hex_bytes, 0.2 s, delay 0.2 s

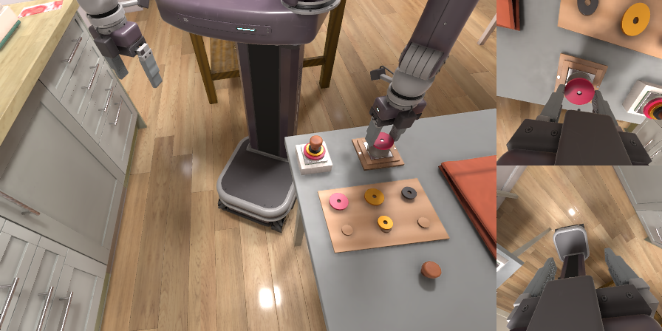R -299 373 530, 0 100 0, -91 0 41, 94. L 291 543 437, -1 100 0, -98 -1 -17, 54. Base. Camera 605, -8 82 56, 100 10 0

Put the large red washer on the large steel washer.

8008008008008008000007FF800813800800800874800800800
